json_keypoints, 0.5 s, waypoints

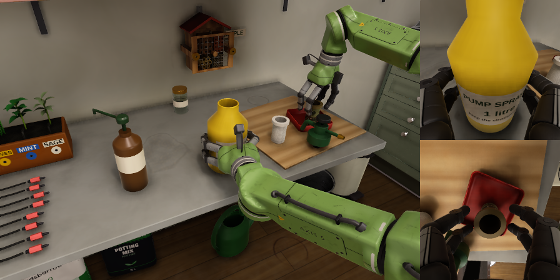R 538 -295 73, 12 -5 -99, -21 -98 2, 63, tips 18 -40 147, 18 39 147, -18 39 147, -18 -39 147. L 592 53 73, 83 -52 -20, -53 -85 0, 91, tips 18 55 147, 18 -52 147, -18 -52 147, -18 54 147. Base. Camera 185 495 479, 60 -57 -56, -69 -73 0
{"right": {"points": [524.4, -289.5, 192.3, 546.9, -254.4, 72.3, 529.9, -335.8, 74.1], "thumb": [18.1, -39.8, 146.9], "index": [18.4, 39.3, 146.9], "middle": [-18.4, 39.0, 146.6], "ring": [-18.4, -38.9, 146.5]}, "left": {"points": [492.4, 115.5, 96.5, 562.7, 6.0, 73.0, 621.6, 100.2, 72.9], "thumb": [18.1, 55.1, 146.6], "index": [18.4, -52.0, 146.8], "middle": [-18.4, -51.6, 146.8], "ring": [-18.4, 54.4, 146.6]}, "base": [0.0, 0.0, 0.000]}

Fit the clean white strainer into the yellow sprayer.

{"right": {"points": [511.2, -247.4, 244.9, 544.3, -208.2, 128.1, 534.5, -294.6, 128.6], "thumb": [18.1, -41.6, 147.0], "index": [18.4, 41.1, 146.7], "middle": [-18.4, 41.0, 146.6], "ring": [-18.4, -41.1, 146.5]}, "left": {"points": [491.8, 115.7, 95.8, 565.9, 12.4, 72.3, 617.1, 94.1, 72.2], "thumb": [18.0, 22.1, 143.6], "index": [19.4, 3.0, 132.8], "middle": [-17.4, 3.4, 132.8], "ring": [-17.4, -5.6, 131.6]}, "base": [-0.1, 0.0, 0.000]}
